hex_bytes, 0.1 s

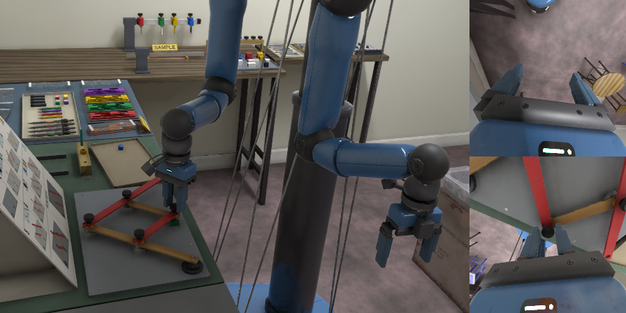R -100 735 1163, 0 100 0, -85 0 53, 31. L 405 666 904, 0 100 0, 97 0 25, 94. Base. Camera 1604, 3 45 89, 100 -7 0

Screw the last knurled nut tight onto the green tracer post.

8008008057FE7FFAA8DC2800800800800800800000800800800
